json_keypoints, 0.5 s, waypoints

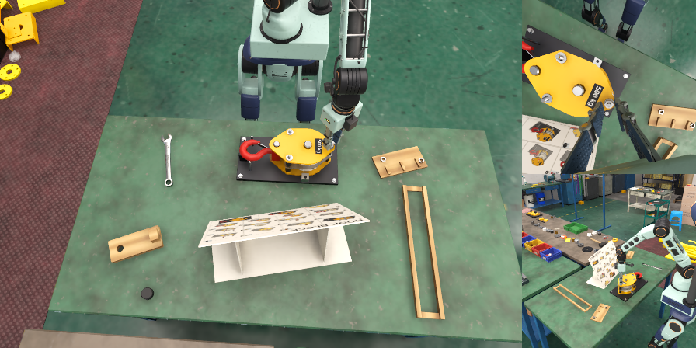R 441 178 144, -1 0 -100, -65 76 0, 25. Base. Camera 1033 17 1096, -44 -5 -90, -7 100 -2
{"arm": {"points": [442.1, 178.8, 263.5, 455.9, 161.0, 143.5, 426.4, 195.6, 143.6]}, "base": [0.0, 0.0, 0.000]}

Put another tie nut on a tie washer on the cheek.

{"arm": {"points": [435.0, 278.8, 276.1, 455.6, 264.8, 156.1, 414.0, 291.6, 156.1]}, "base": [0.0, 0.1, 0.000]}
